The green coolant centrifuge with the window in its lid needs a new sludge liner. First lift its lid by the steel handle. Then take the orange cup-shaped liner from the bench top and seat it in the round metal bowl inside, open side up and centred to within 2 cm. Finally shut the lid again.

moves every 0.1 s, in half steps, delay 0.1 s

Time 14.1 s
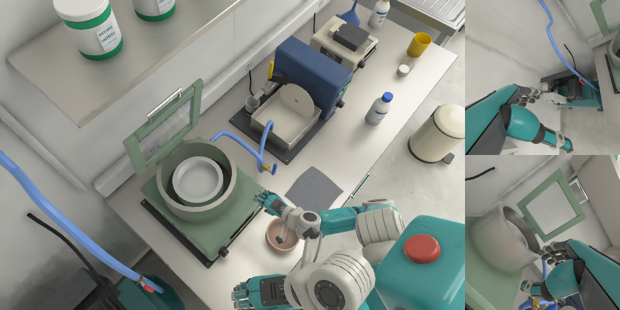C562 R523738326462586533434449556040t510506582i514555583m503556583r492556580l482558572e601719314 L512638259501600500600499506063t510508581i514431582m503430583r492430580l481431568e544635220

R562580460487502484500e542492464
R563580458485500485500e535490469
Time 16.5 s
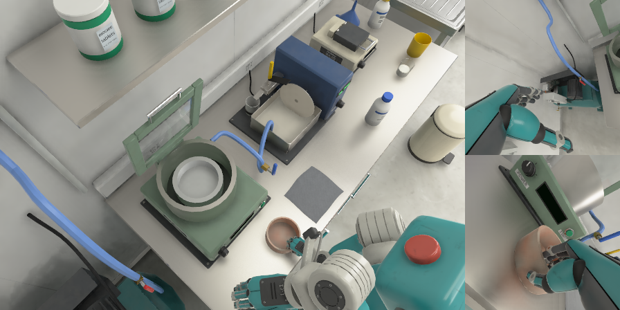C562 R551793307485598513427480565010t510520582i514539584m503540583r492540581l482540572e602722303 L512638259500600500600500506063t510508581i514431582m503430583r492430580l481431568e544635221

Rt500505500i500493499m500494500r500494500l500496500
Rt500503499i500496498m500498499r500492500l500495500
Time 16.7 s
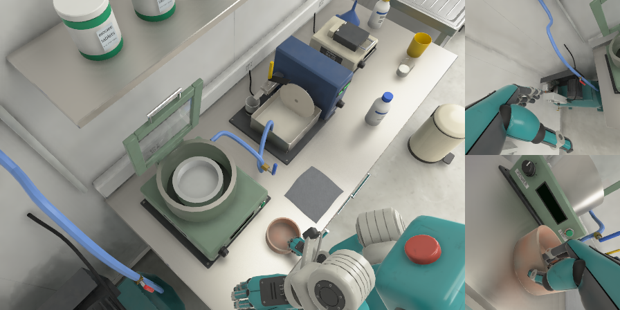C562 R551793307485598513427480565005t510522583i514537584m503536583r492537581l482538572e602722303 L512638259501600500600500506063t510508581i514431582m503430583r492430580l481431568e544635221

Rt501516494i499491497m500497498l501494500
Rt504527485i498486493m500495496
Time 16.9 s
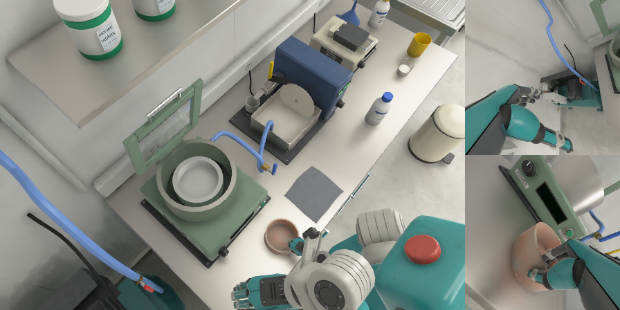C562 R551793307485598513427480565002t510522583i514534583m503534583r491532581l481535572e602722303 L512638259501600500600499506063t510508581i514431582m503430583r492430580l481431568e544635221

Rt504529482i498484491m500494496r501495497l501498499
Rt502522488i498485492m500498498l501498499
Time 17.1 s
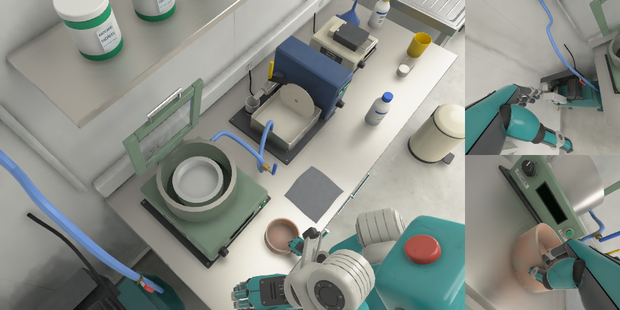C562 R551793307485598513427480565000t512525582i514535583m503531580r491531581l482533572e602722303 L512638259501600500600499506063t510508581i514431582m503430583r492430580l481431568e544635221

Rt500520489r502495498
Rl500499500
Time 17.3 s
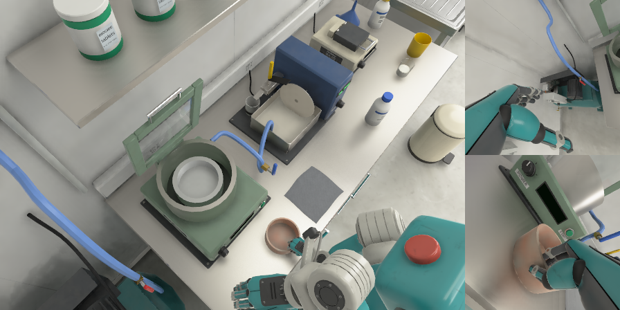C562 R551793307485598513427480565000t512526581i515535583m503530580r491530580l482533572e602722303 L512638259501600500600499506063t510508581i514431582m503430583r492430580l481431568e544635221

Rr501496498
hold
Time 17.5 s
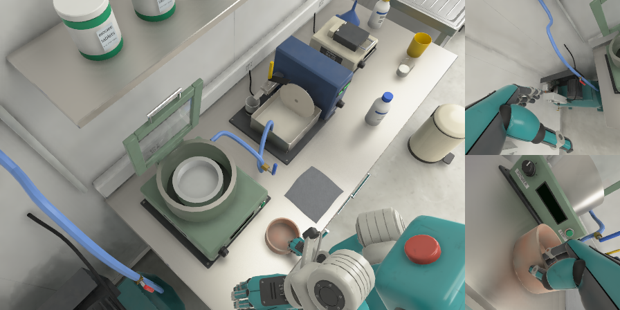C562 R551793307485598513427480565000t512526581i515535583m503531579r492530581l482532572e602722303 L512638259501600500600499506063t510508581i514431582m503430583r492430580l481431568e544635221

R500500500
hold
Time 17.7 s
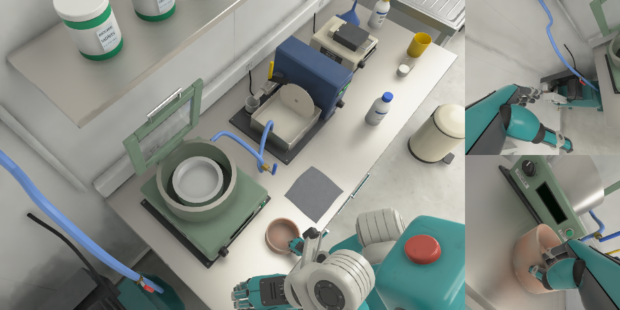C562 R551793307485598513427480565000t512525581i515535583m503531579r491530580l482532572e602722303 L512638259501600500600499506063t510508581i514431582m503430583r492430580l481431568e544635221

Rt499521489
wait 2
R502486500
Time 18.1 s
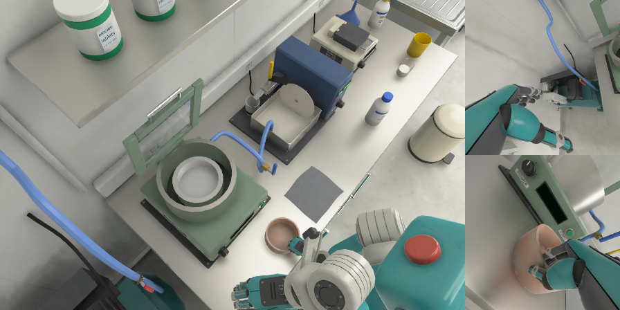C562 R551793307485598513427480565000t512525581i515535583m503531579r491530580l482532572e602723303 L512638259501600500600499506063t510508581i514431582m503430583r492430580l481431568e544635221

R500470498t498520489
R493448497500502500500
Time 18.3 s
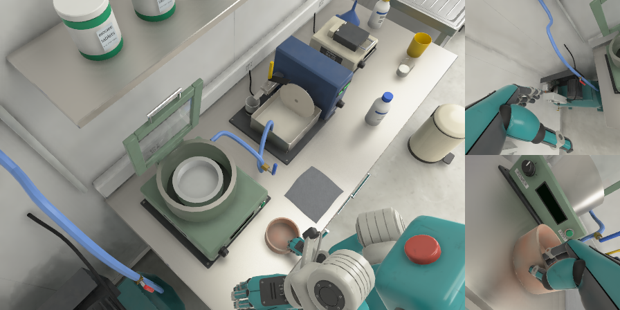C562 R551792307485598513427480565000t512525581i515535583m503531579r491530580l482532572e603722303 L512638259501600500600499506063t510508581i514431582m503430583r492430580l481431568e544635221

R485426497500504500500
R473410499502506500500t498522488m500499500r502496498l501498499
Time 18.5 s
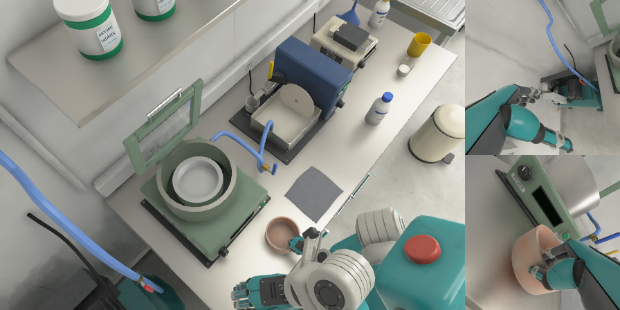C562 R550788307485598513427480566000t512525581i515534583m503531579r491530580l482532572e605721304 L512638259501600500600499506063t510508581i514431582m503430583r492430580l481431568e544635221

R461402499502506500500t499525485i498483491m500498499e507490517
R453400499500506502500t500527483i497481490m500497499r502495497e491500516
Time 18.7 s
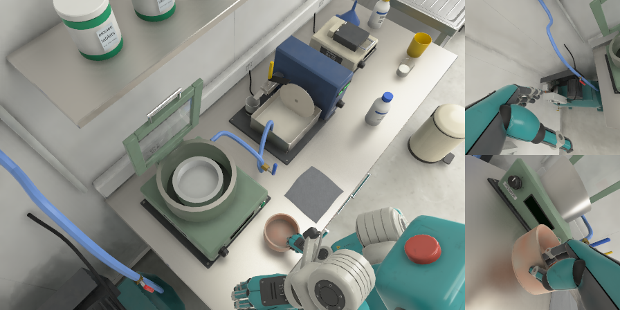C562 R547778307486598514429480567000t512525581i515534583m503530579r491530580l482532572e608719306 L512638259500600500600500506063t510508581i514431582m503430583r492430580l481431568e544635221

R449402499500506502500t500528482i498480489e480508512
R448402504500506502500
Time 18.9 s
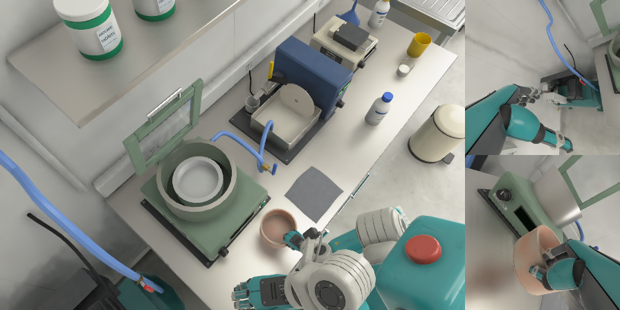C562 R542768307486598514430480569000t512526581i514535583m503530579r492529580l482532572e607718308 L512638259501600500600499506063t510508581i514431582m503430583r492430580l481431568e544635221

R447404508500506500500m501498498r501496498
R445406512
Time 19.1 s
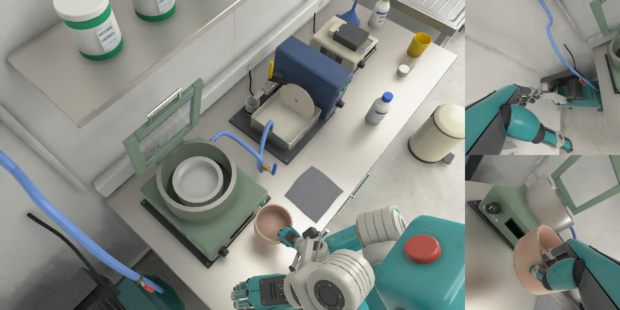C562 R537758308486598514432480570000t512526581i514534583m502530580r492529580l482532572e604720308 L512638259501600500600499506063t510508581i514431582m503430583r492430580l481431568e544635221

R442408517502504500500
R439412524
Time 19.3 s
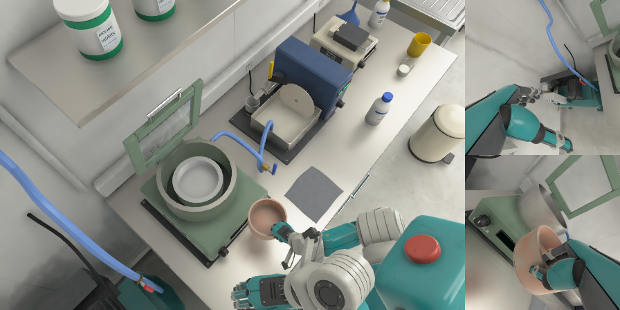C562 R531748309487598514433481572000t512526581i513534583m503530579r493529580l482532572e599722309 L512638259501600500600499506063t510508581i514431582m503430583r492430580l481431568e544635221

R435418531e400512519
R430430540500500502500e399498527
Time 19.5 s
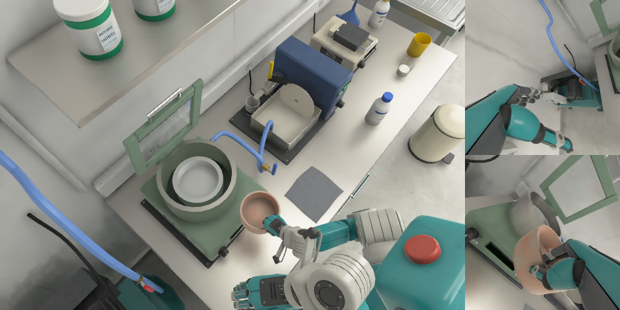C562 R524739312487598515434480572000t512526581i513534583m504530579r493529580l482532572e589725309 L512638259501600500600499506063t510508581i514431582m503430583r492430580l481431568e544635221

R426444549500498502500
R421462558500496502500
